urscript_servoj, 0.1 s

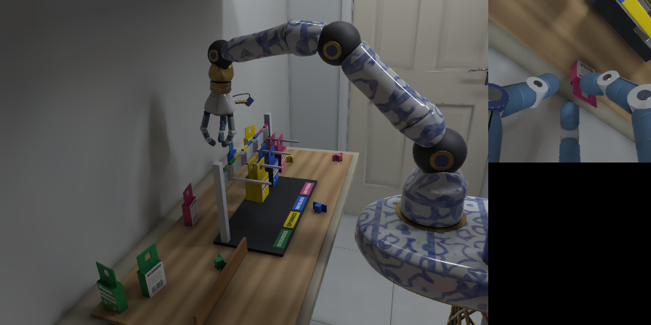R joints -3 38 -16 65 14 72 -114, 642 -39 246, 11 5 -99, -21 98 2, 22, tips 0 -19 147, 16 9 147, -16 9 147. Torso joints 582. Base. Camera 147 926 673, 36 -83 -42, -93 -37 -7
servoj([-0.0608, 0.6587, -0.2714, 1.1400, 0.2380, 1.2627, -1.9866])
rq_move(216)
set_thumb([0.000, -0.019, 0.147])
set_index([0.016, 0.009, 0.147])
set_middle([-0.016, 0.009, 0.147])
set_torso([0.582])
set_base([0.000, 0.000, 0.0000])

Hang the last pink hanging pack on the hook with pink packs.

servoj([-0.1067, 0.7654, -0.2284, 1.0148, 0.2079, 1.2542, -2.0855])
set_middle([-0.016, 0.009, 0.146])
set_base([0.000, 0.000, 0.0001])
